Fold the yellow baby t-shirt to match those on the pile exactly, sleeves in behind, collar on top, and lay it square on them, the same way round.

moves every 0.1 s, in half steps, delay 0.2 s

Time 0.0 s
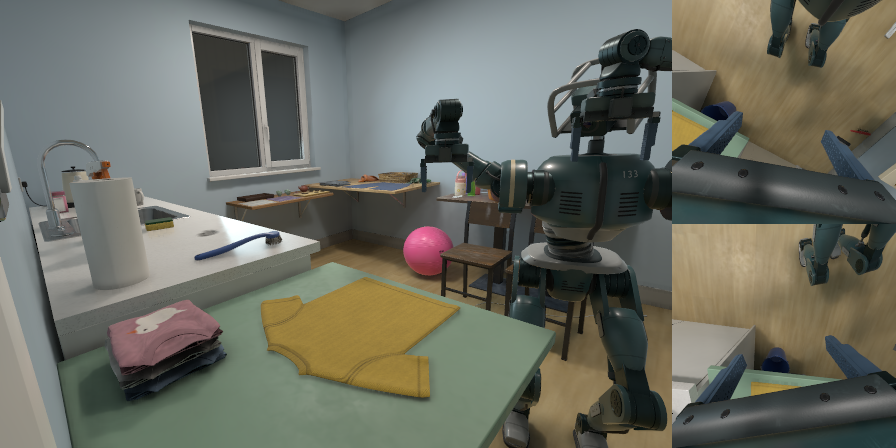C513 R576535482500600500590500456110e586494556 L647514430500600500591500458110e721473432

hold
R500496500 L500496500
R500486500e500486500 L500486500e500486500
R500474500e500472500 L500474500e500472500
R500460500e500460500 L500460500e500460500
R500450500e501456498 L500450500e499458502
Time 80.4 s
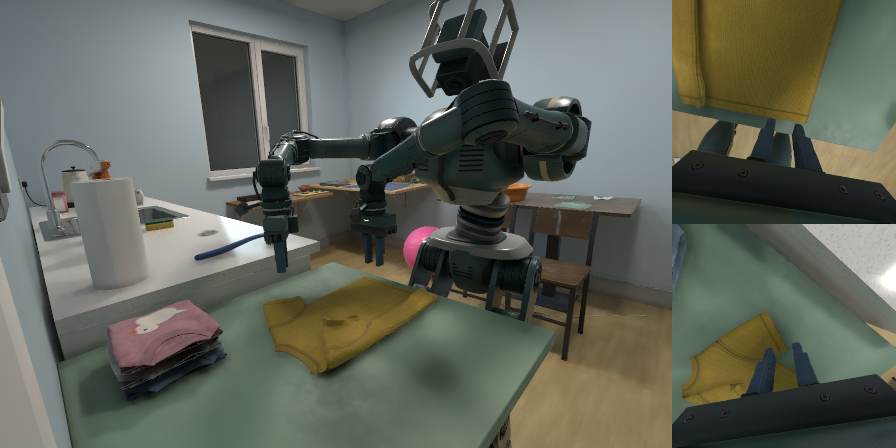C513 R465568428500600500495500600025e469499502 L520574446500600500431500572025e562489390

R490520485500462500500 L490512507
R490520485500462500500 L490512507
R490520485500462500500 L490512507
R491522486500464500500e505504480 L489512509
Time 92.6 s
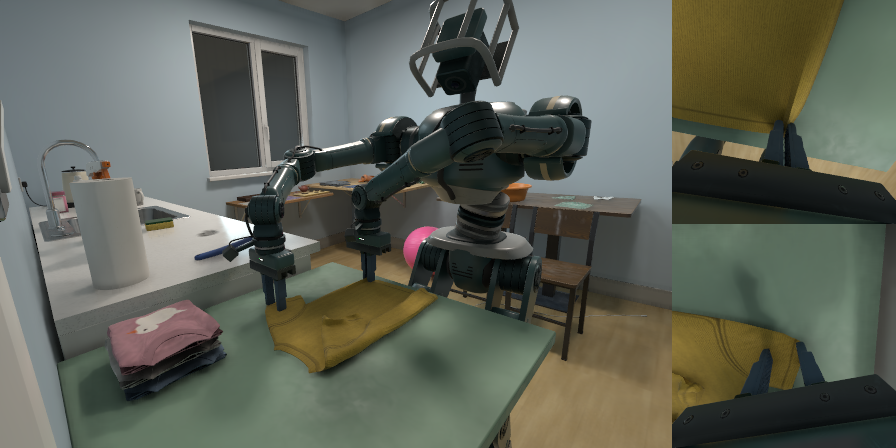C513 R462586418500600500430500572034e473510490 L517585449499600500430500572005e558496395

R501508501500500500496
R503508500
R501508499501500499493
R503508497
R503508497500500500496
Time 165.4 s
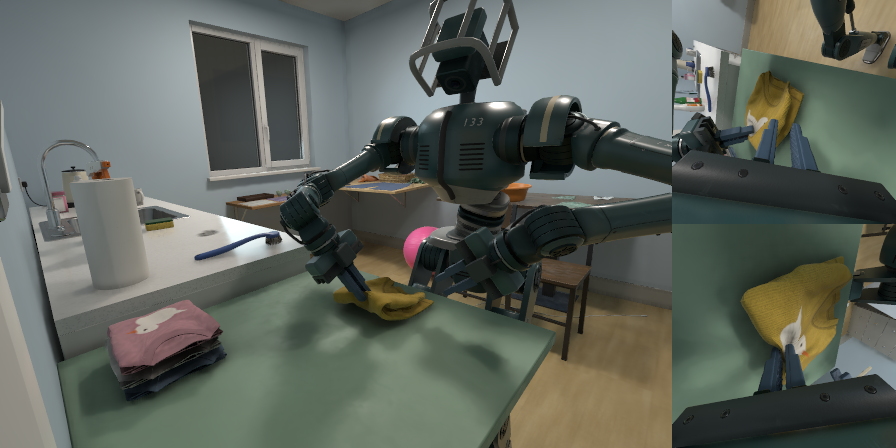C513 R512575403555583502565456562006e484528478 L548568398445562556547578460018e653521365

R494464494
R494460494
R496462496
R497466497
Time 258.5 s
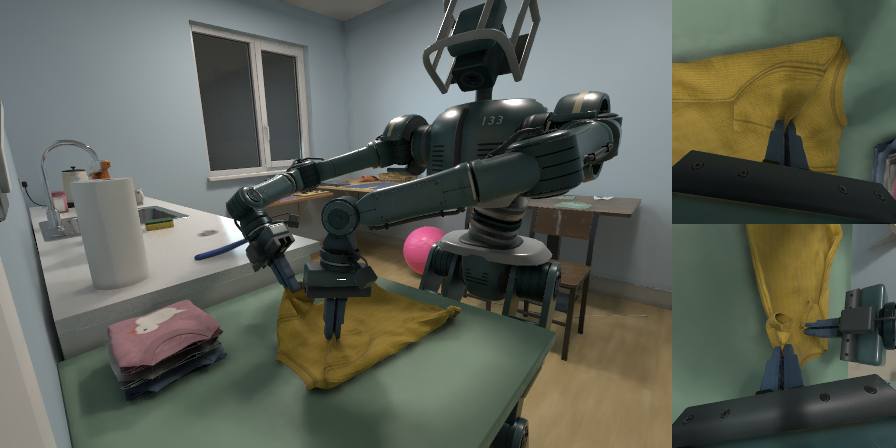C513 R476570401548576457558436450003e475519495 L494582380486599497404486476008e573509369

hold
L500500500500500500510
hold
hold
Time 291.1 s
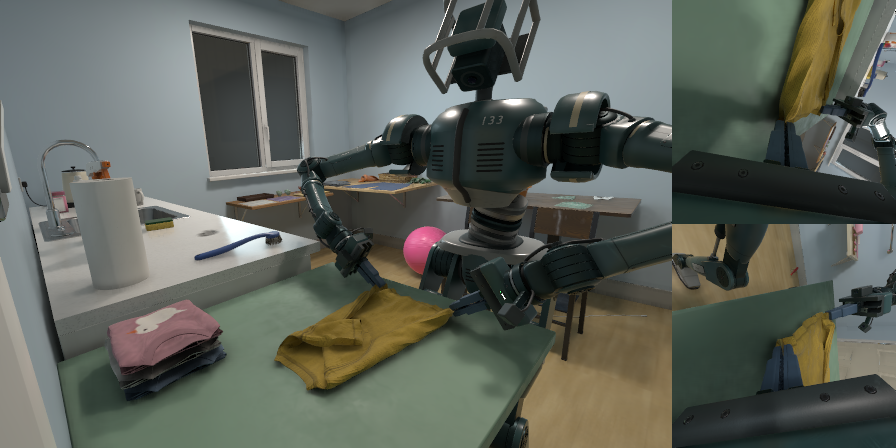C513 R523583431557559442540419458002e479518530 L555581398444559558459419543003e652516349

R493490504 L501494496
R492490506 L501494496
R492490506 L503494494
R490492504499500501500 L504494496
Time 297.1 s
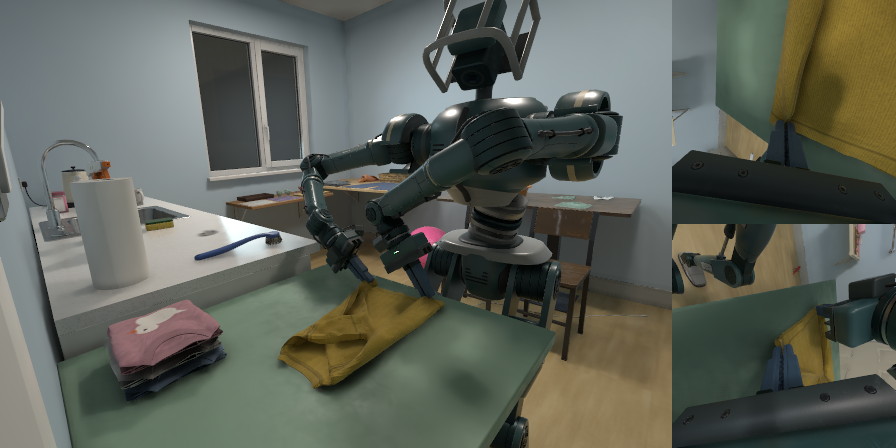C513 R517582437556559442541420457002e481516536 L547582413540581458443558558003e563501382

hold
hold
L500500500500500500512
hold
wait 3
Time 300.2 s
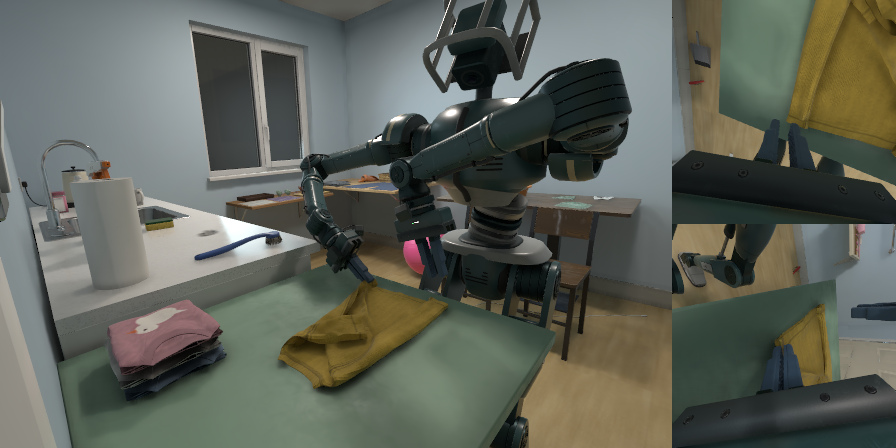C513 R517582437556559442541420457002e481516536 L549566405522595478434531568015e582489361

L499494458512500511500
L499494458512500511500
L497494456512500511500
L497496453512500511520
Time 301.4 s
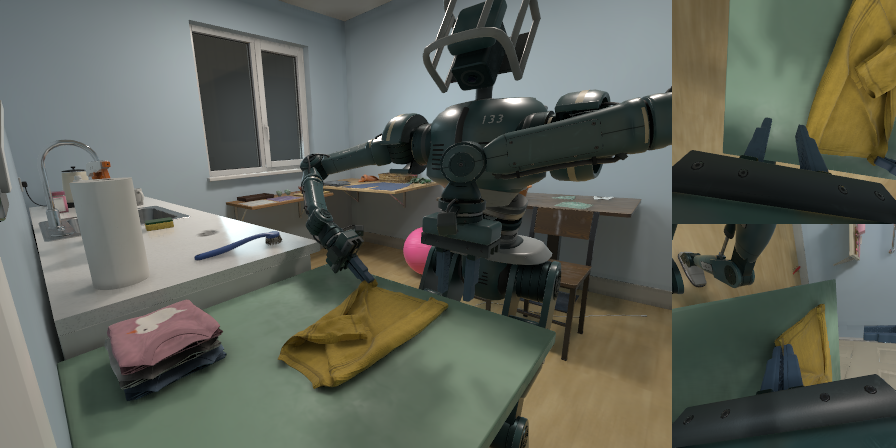C513 R517582437556559442541420457002e481516536 L547563376497600503431496572035e617493346

L496500472506500506500
L498498479504500504500
L500498486
L498500493
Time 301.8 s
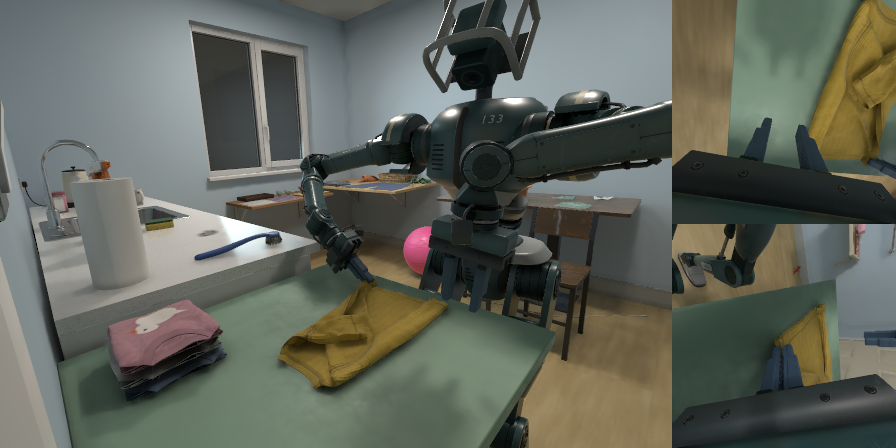C513 R517582437556559442541420457002e481516536 L546563368492599509431488571035e623495345

L500500497500500500500
L500500500
hold
hold
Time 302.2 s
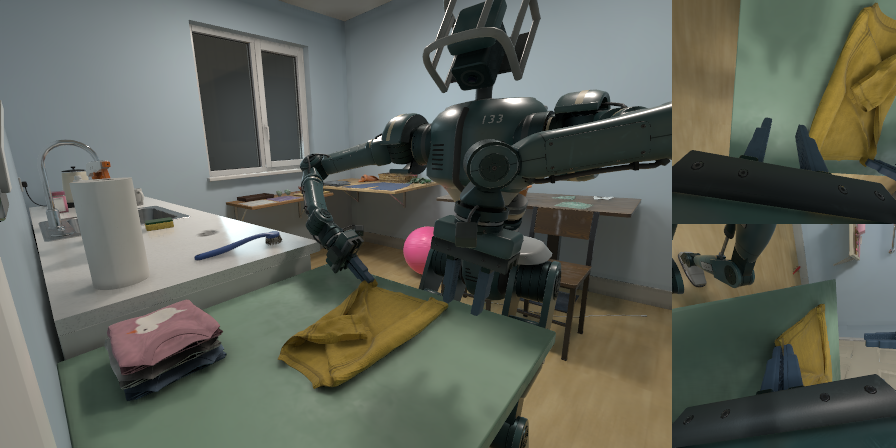C513 R517582437556559442541420457002e481516536 L546563366491599510431486571035e623495345

R501500499
R501498499501500501500
R501496499504500504500
R503494497507500507500
R506492497510500507500
R506492497512500508500
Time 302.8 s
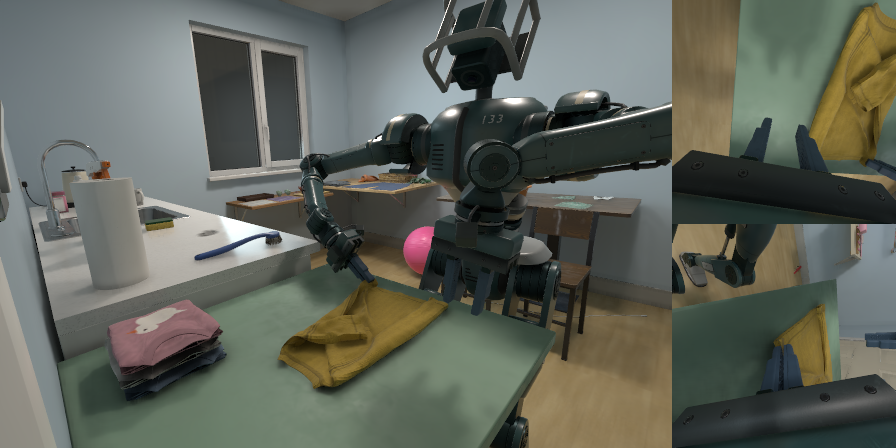C513 R517582437555561443542421456002e481515535 L546563366491599510431486571035e624495345

R507490496513500512500
R508488494516500515500
R510488493519500518500
R510488493520500519500
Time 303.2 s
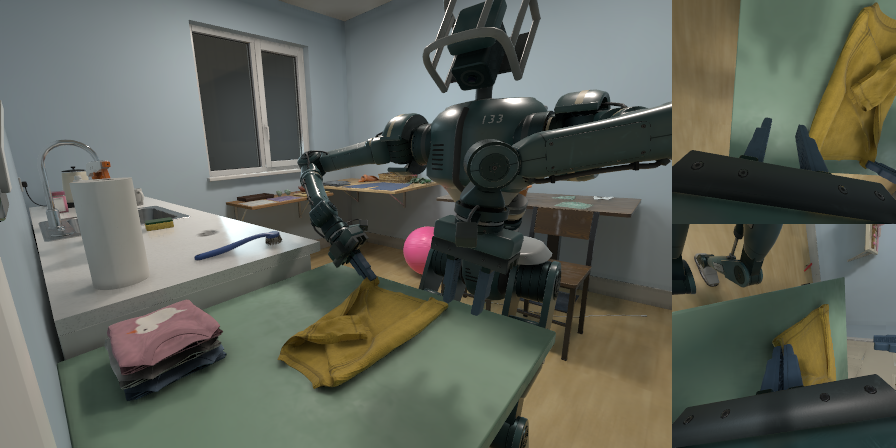C513 R518580436551568448547427451002e479513533 L546563366491599510431487571035e624495345

R508490491520500519500
R508492491520500519500
R510492493520500519500
R510492493520500519500
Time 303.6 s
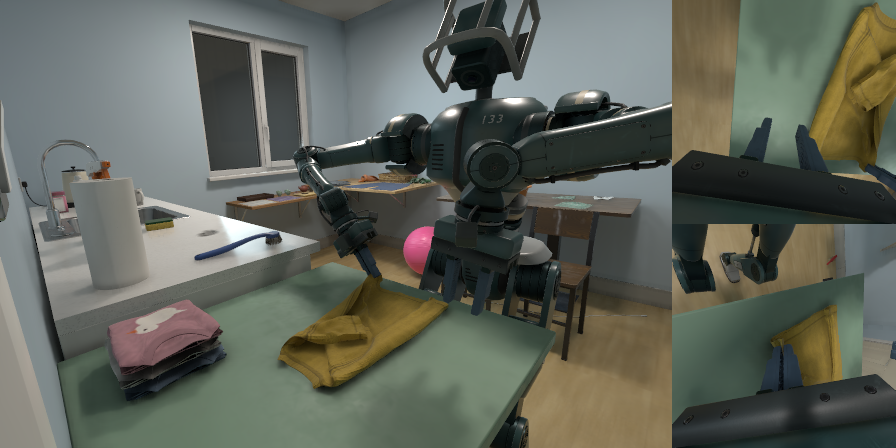C513 R520577434541581458556441442002e476509525 L546563366491599510431487571035e624495345

R510492493520500519500
R511494491519500521500e491478431
R511494491519500521500 Le503496500
R510496493520500519500 L500500500
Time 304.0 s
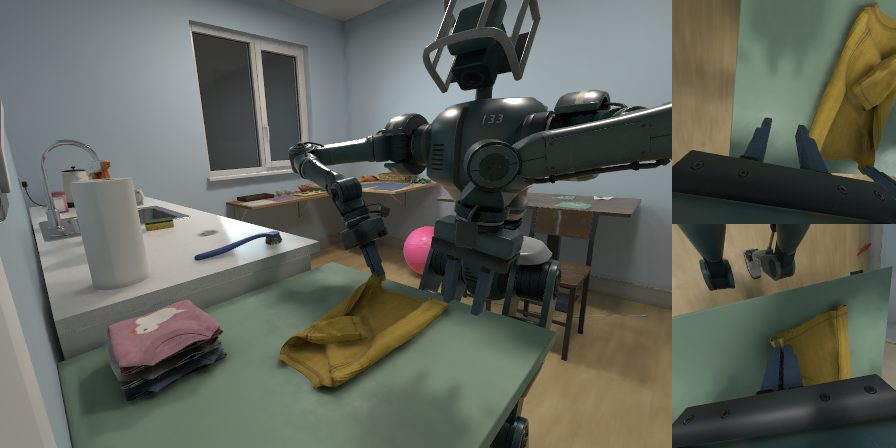C513 R522576432529591471563458435002e473506513 L546563366491599510431487571035e624495345

R510498493520500519500
R511500491520500519500
R511502491520500519500
R510502490520500519500
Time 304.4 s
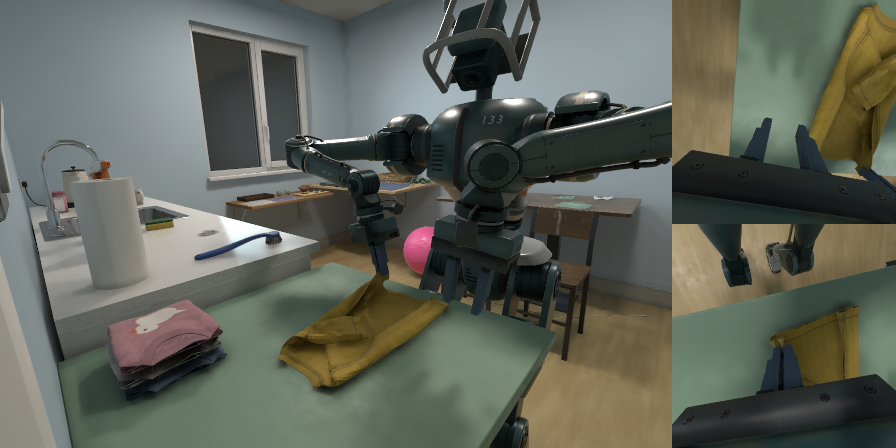C513 R525575430516597484568477430002e473502498 L546563366491599510431487571035e623495345

R511504491520500519500
R511504491520500519500
R511504491520500519500
R511504491520500519500
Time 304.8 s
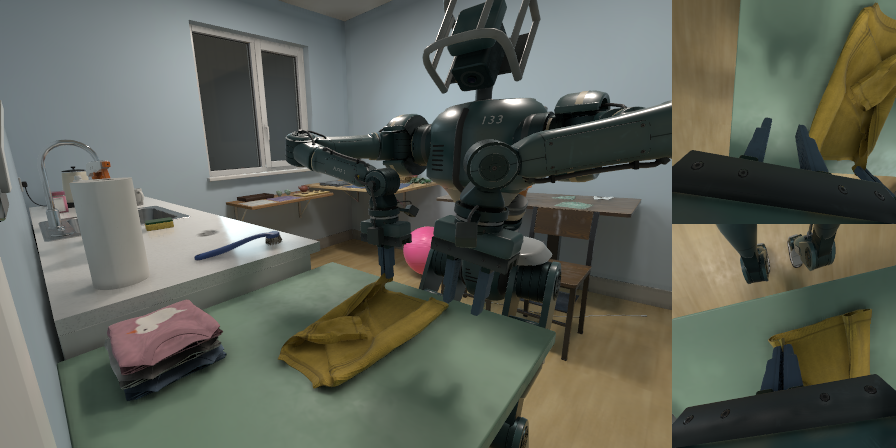C513 R527575428502600498570497428002e476499482 L546563366491599510431487571035e623495345

R511506491519500518500
R511506491519500518500
R511506491520500519500
R510506493520500519500
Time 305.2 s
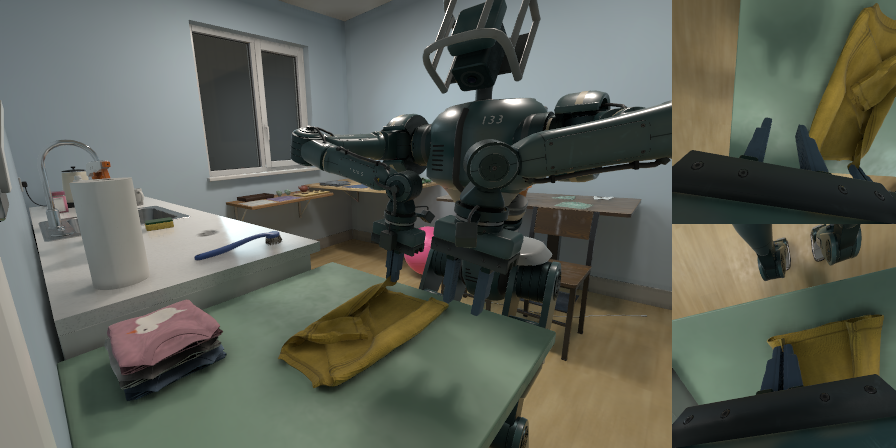C513 R529576427488599513569517429002e482498467 L546563366491599510431487571035e623495345

R510508493520500519500
R508510491519500518500e544502448
R510512493517500517500
R507510493515500517500
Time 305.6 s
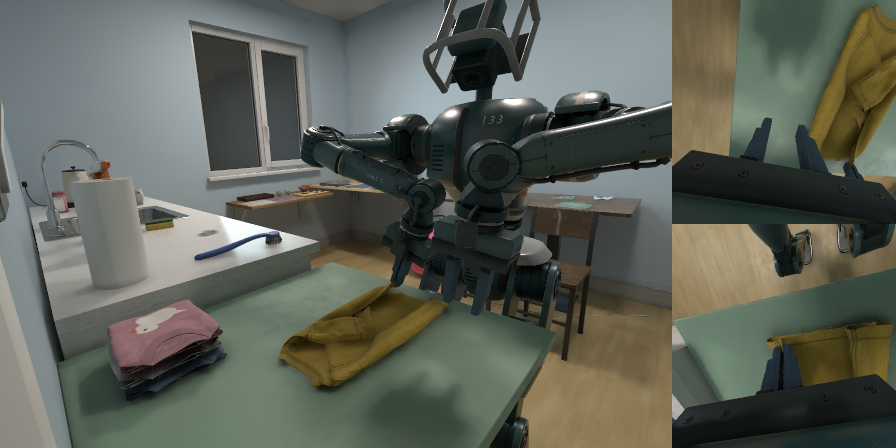C513 R531578425475593527565536433002e491499455 L546563366491599510431487571035e623495345

R506510494514500514500
R504510496513500512500
R504508498510500510500
R503506497507500507500
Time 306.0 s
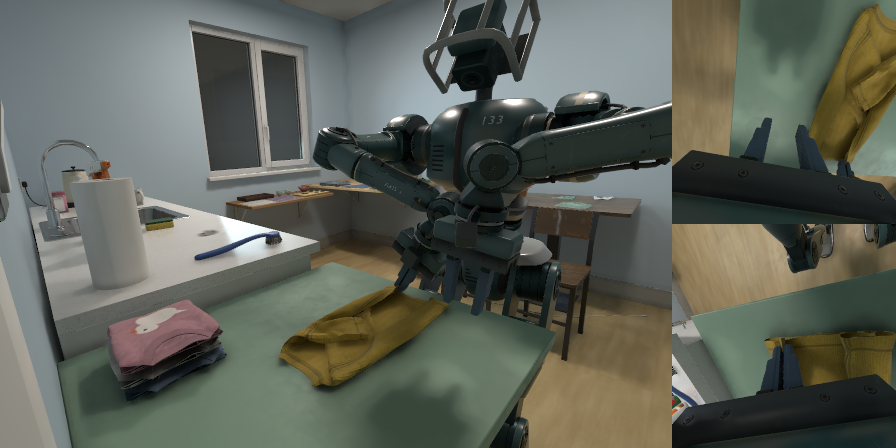C513 R533580423465586537560551438002e499501446 L546563366491599510431487571035e623495345

R501504499504500504500
R501502499503498503500
hold
hold
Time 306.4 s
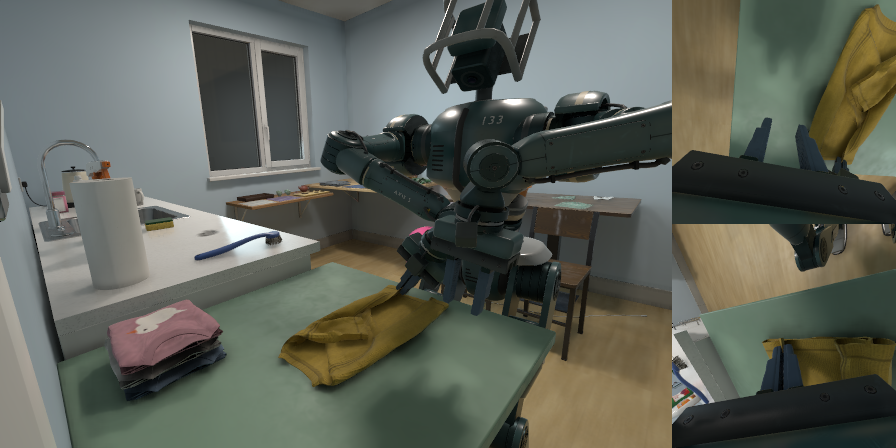C513 R533581423460582542557558441002e503503443 L546563366491599510431487571035e623495345

hold
R501502501
R504502501
hold
R504500501500500500512
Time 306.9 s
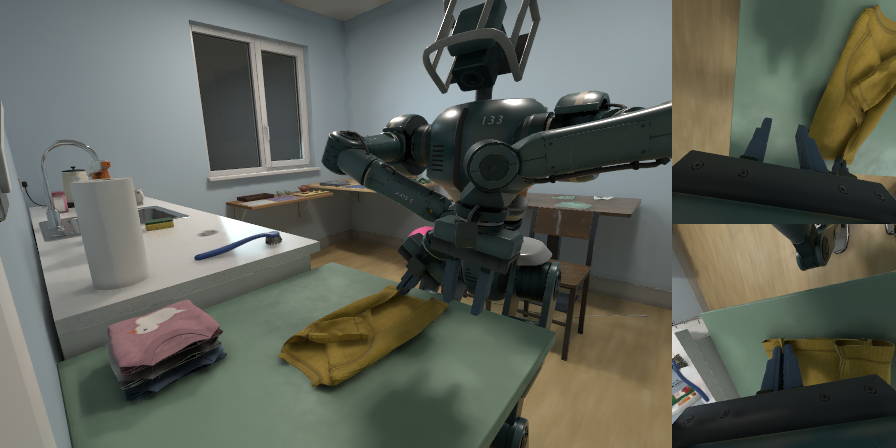C513 R534582423460581542557558442002e504503443 L546563366491599510431487571035e623495345

hold
hold
hold
hold
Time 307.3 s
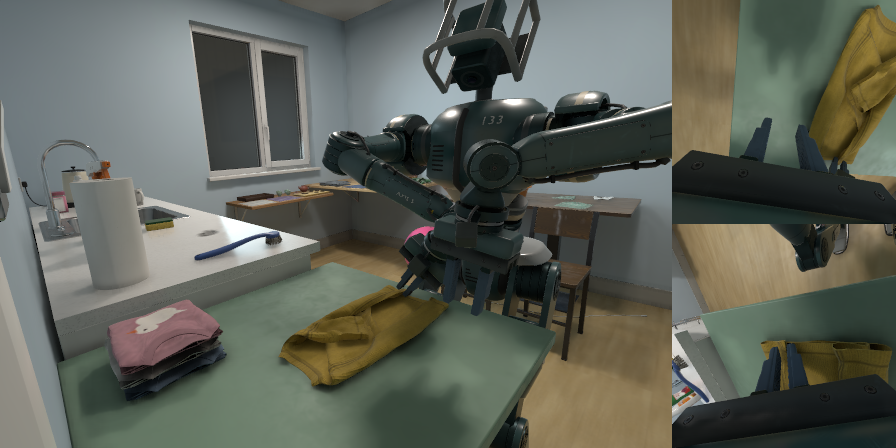C513 R534582423460581542557558442015e504503442 L546563366491599510431487571035e623495345

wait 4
R503498500
R506496500
R508492500
R513488501
R517480500
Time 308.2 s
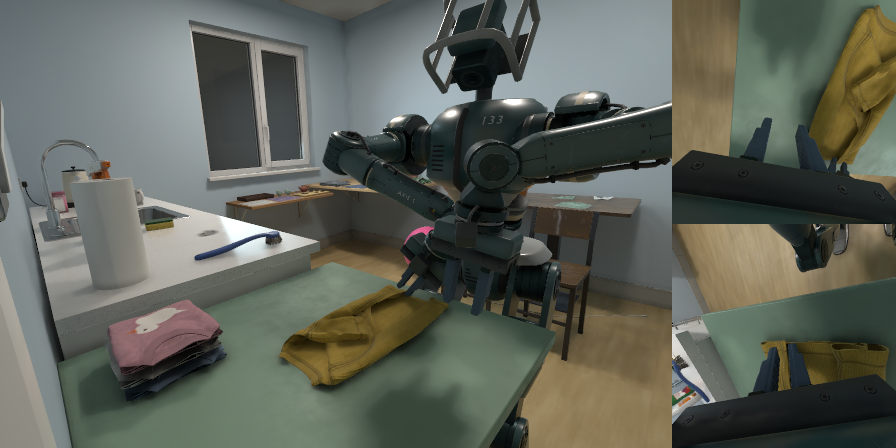C513 R535581423460581542557558442014e504503442 L546563366491599510431487571035e623495345

R518474498
R516470498499500499500
R510468498496500496500
R499470501491502492500
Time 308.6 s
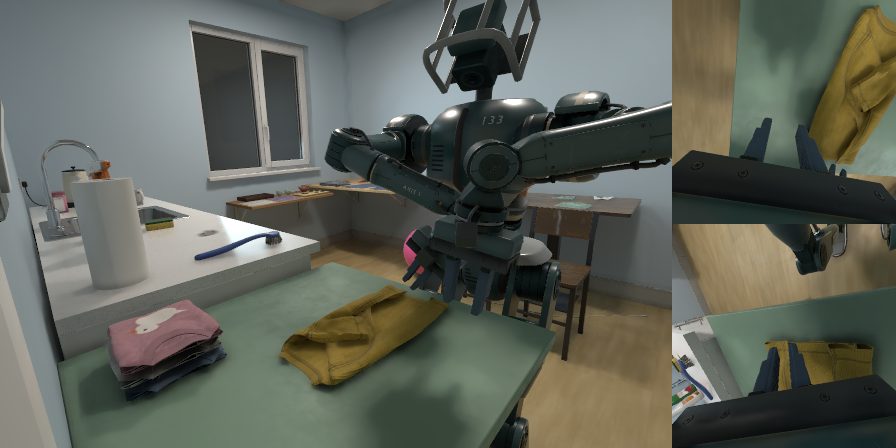C513 R539577423460581542557558442014e506501441 L546563366491599510431486571035e623495345

R487474505488502489500
R478478506487500488500
R472480506487500488500
R468482508487500488500
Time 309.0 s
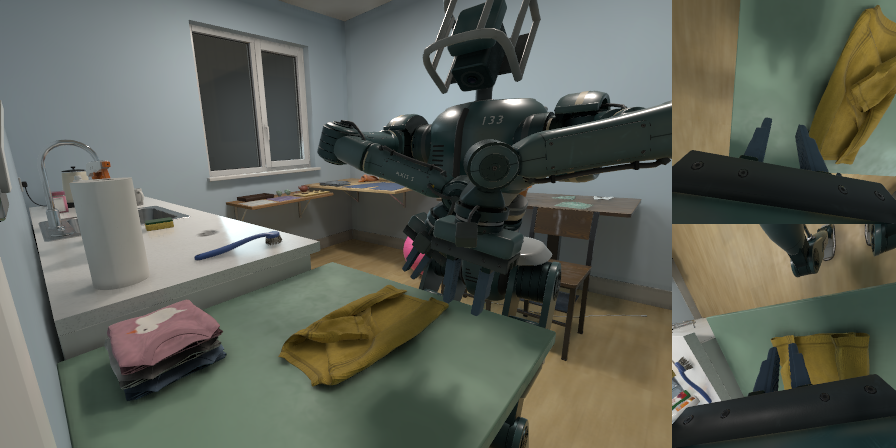C513 R538571423465586536560550438014e501497445 L546563366491599510431486571035e623495345

R466486509487500488500
R466488509487500488500
R466490509487500488500e462482555
R465490508488500489500e465484555
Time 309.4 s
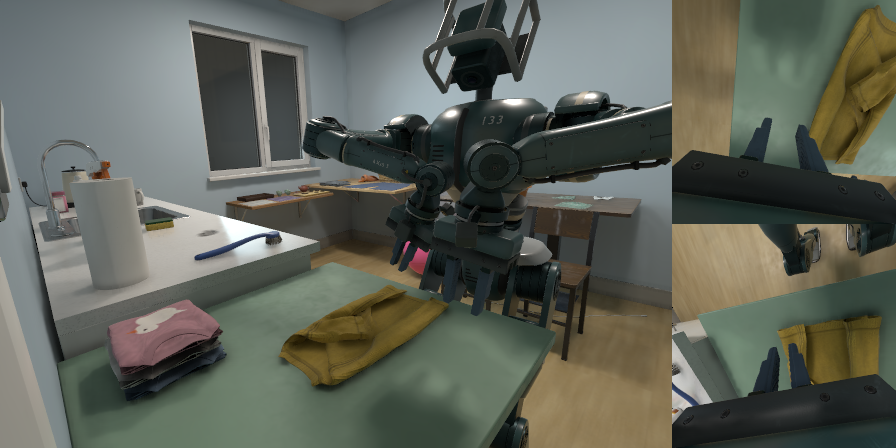C513 R531567425473592528564538434014e492494454 L546563366491599510431486571035e623495345

R463492507488500489500
R462490502488500489500
R462492502488500489500
R459492500490500490500
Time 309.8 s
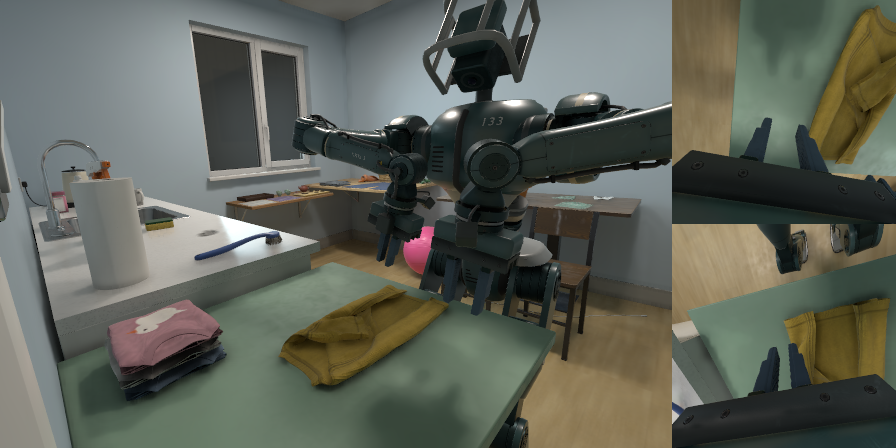C513 R524565426481596519567527431014e484491466 L546563366491599510431486571035e624495345

R456494500488500489500
R453494497488500489500
R453494497488500489520
R450494494488500489500
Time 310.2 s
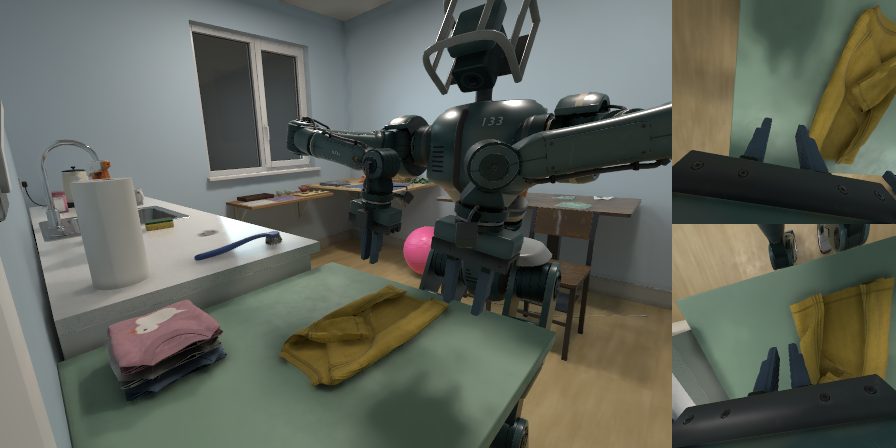C513 R515564426489599511569515429014e478492478 L546563366491599510431486571035e624495345

R448494494488500489500
R446494493488500489500
R446494493488500489500
R445496491488500489500
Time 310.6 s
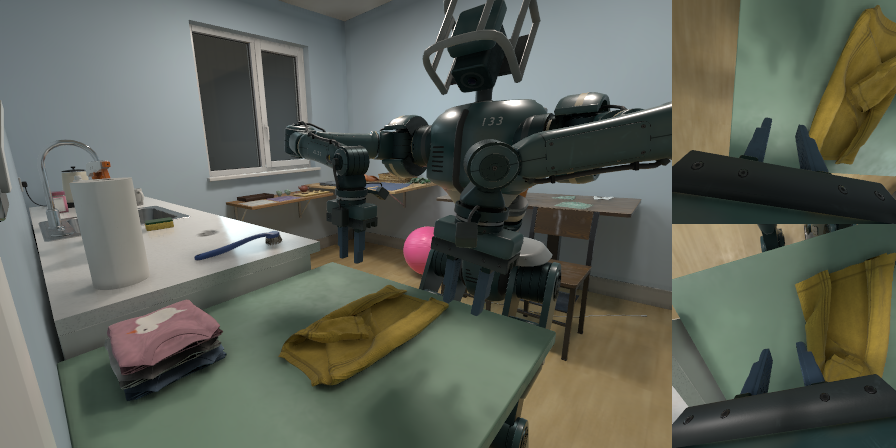C513 R504562425497600503569504428034e475493490 L546563366491599510431486571035e624495345

R447498491490500490500e496504530
R452498493491500492500
R457498493493500493500
R467498494494500494500
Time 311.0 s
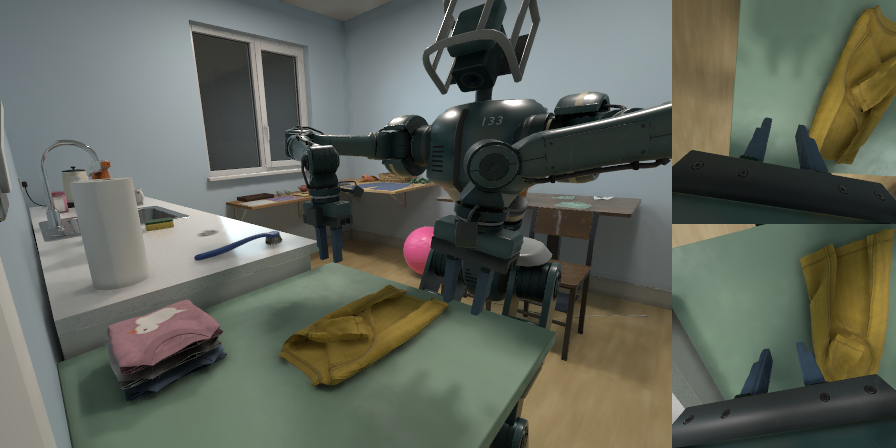C513 R493562424505600495569493428034e473495498 L546563366491599510431486571035e624495345

R474500495496500496500
R483500498497500497500
R489500497497500497500
hold
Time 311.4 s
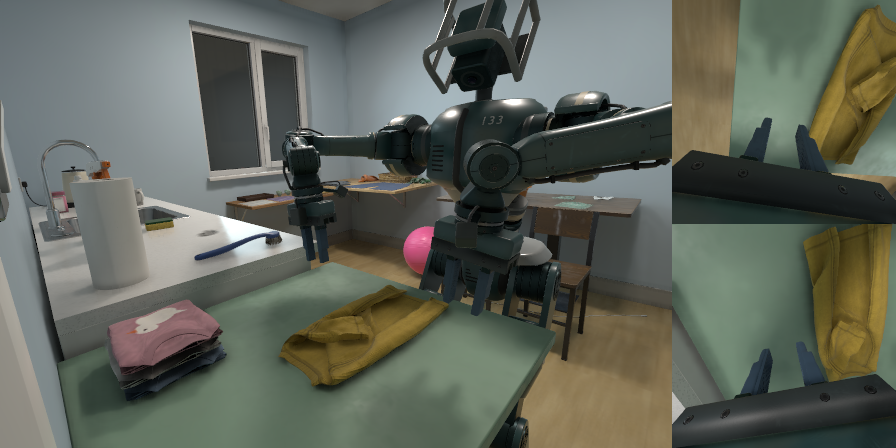C513 R486562423509599491569487429034e473496501 L546563366491599510431486571035e623495345

hold
hold
R500500497 L496500499
R497502494 L490500499
R494504489499500499500 L480500498
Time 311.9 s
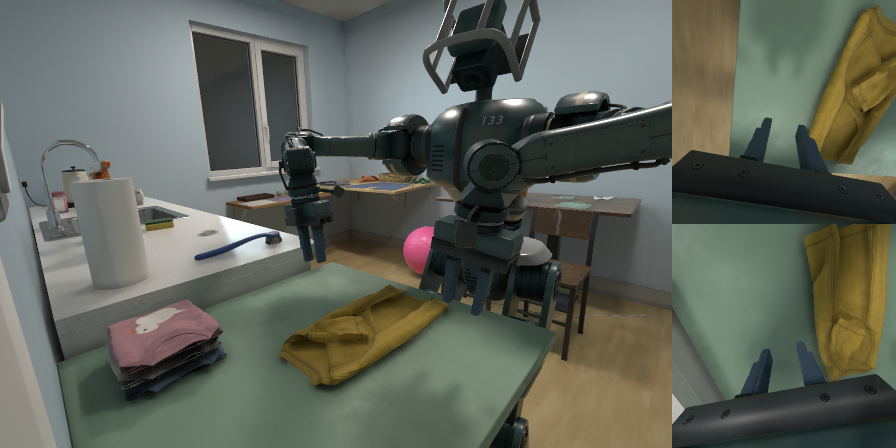C513 R485561422510599490569486429034e473497502 L546563366491599510431486571035e623495345

R494506483497500497500 L473502496
R490508476496500496500 L463504495
R488512472496500496500 L456504494499500499500
R488512469496500496500 L452506493
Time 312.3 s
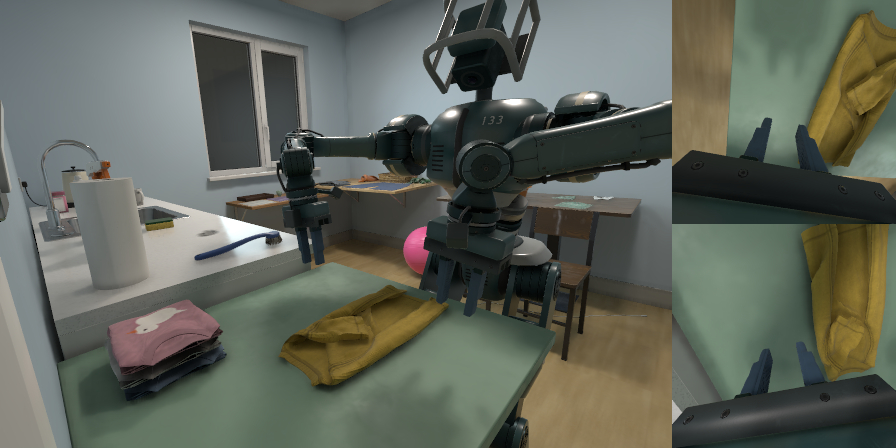C513 R484562420511599489569485429034e473498501 L542563366491599510431487571035e620495345

R486512468494500494500 L450508494
R486510468494500494500 L452508496
R488510469496500496500 L452508496497500500500
R488510469494500497500 L453510494
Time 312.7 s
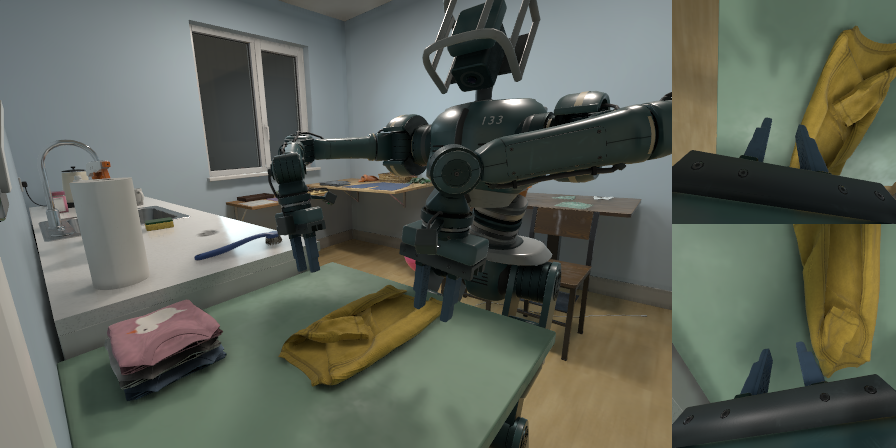C513 R482564414514598486568480430034e473500496 L533564364492599509431488571035e610496347

R488512469494500494500 L455512495
R485512469494500494500 L453512497499500499500
R486510468496502496500e505502474 L453512497
R488510469496502496500e505504474 L453514497497500500500e475510512
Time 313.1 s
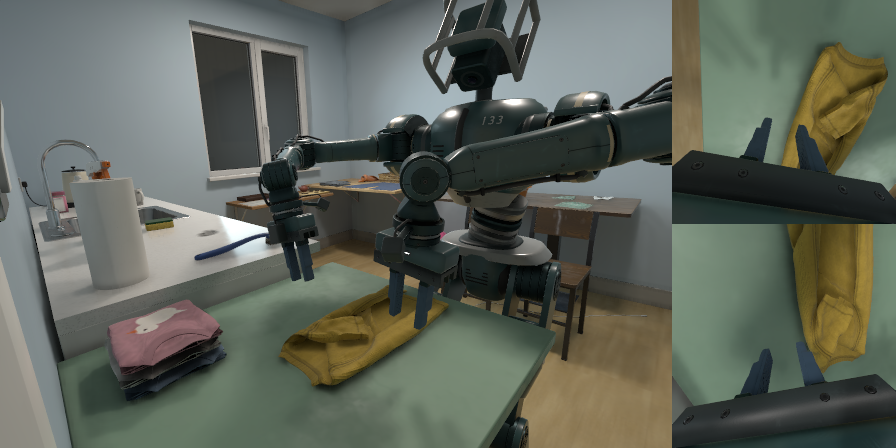C513 R479567408517597482567475430034e474503492 L523566363492599508431489571035e601498350

R488510469494500497500 L456518497497500500500e455508524
R487512471493500496500 L455522498497500497500
R487510471494500494500 L456524500
R487508473496500496500 L465520499499500499500
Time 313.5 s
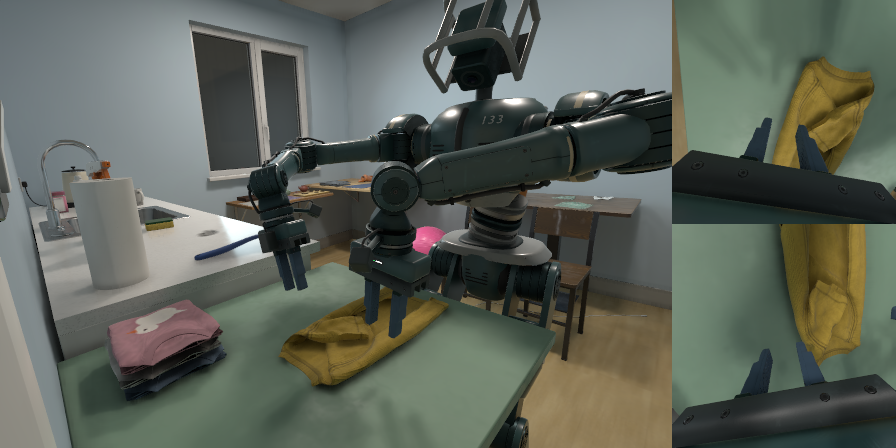C513 R476569401520596479566471431034e475505486 L514569363493600507431490572035e591500354

R494506478 L473516499
R495504485499500499500 L482512499499500499500
R497504492499500499500 L487508499
R497502497 L494504500
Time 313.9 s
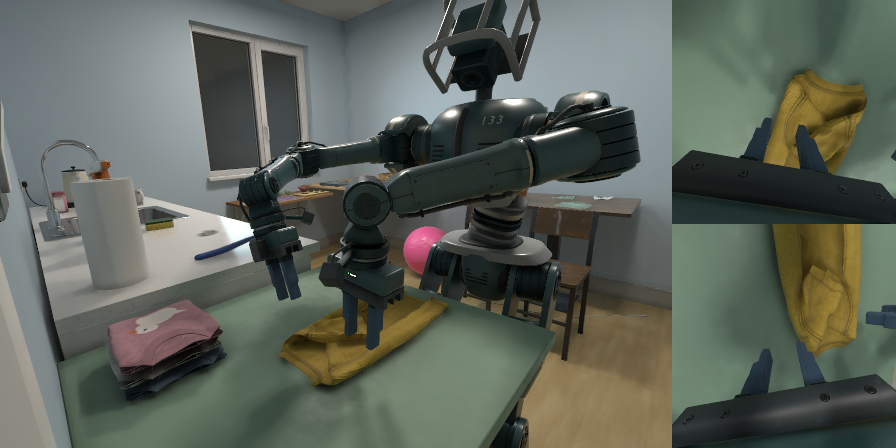C513 R474571396523594476565467432034e476507482 L506574363495600506431492572035e583503360

hold
hold
hold
hold
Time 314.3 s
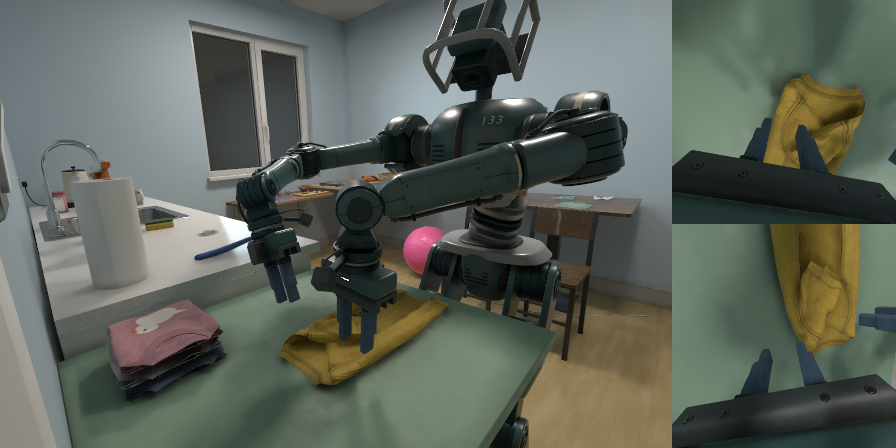C513 R473571395523594476565466432034e477508481 L504575363495600505431493572035e581504362

L500502500
L499504501
L499508501
L497512500499498499500
L497512500
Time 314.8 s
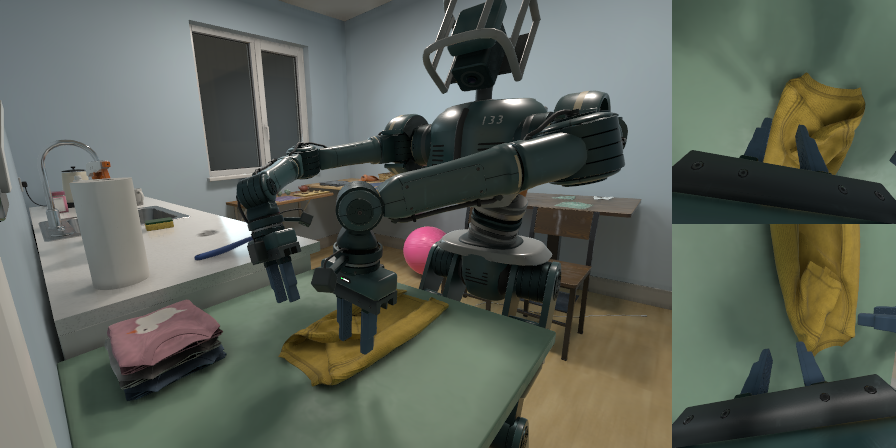C513 R473571395523594476565466432034e477508481 L504575363495600505431493572035e581504362

L499512501
L500512500497500500500
L500512500
L499510501
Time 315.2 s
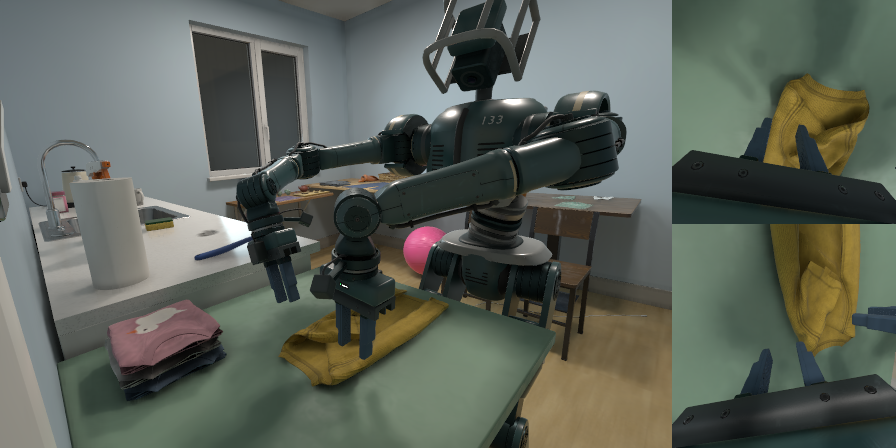C513 R473571395523594476565466432034e477508481 L504578363496600505430494571035e580505362

L500512500
L500512500
L500512500
L500512500
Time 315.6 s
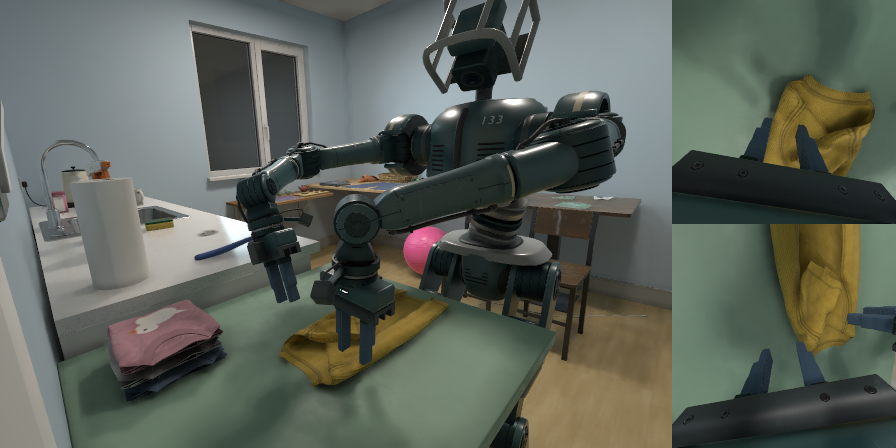C513 R473571395523594476565466432034e477508481 L504580363496600504430495571035e579507363

L500512500
L500512500
L500512500
L500512500
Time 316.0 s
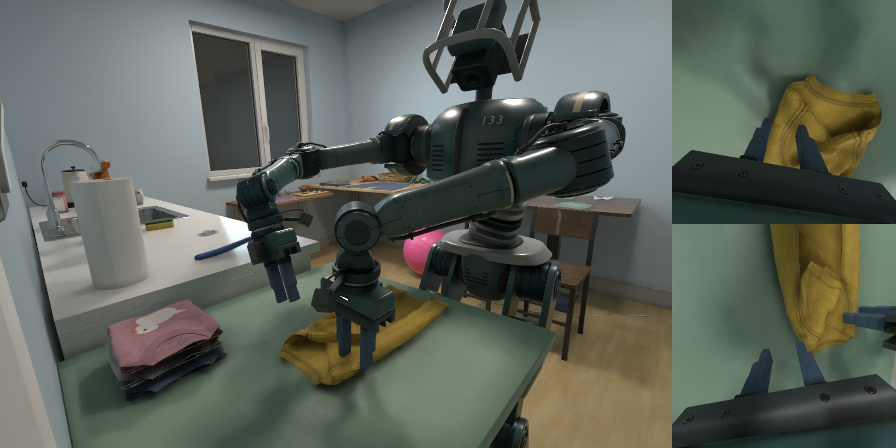C513 R473571395523594476565466432034e477508481 L504583363496600504430495571035e579508363

L500508500
L500506500
hold
hold
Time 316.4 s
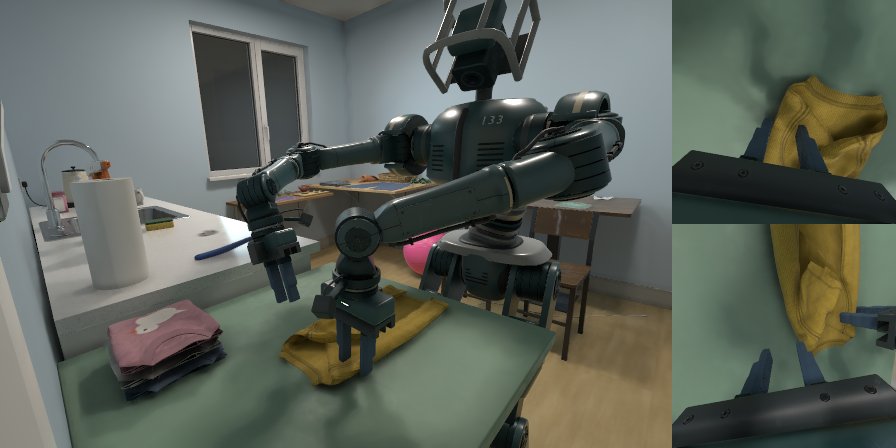C513 R473571395523594476565466432034e477508481 L504585363496600504430494571035e579509364

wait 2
L500502500
L500504500
L500506500
L500506500500500500496
L499506501
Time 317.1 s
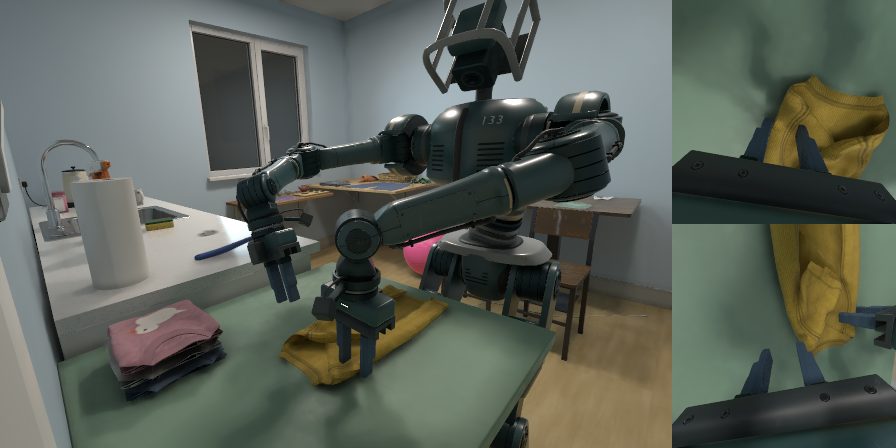C513 R473571395523594476565466432034e477508481 L504585363496600504430494571035e578510364

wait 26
L500506500
hold
hold
hold
hold
hold
hold
hold
hold
hold
hold
L500504500
hold
L500506500
hold
hold
hold
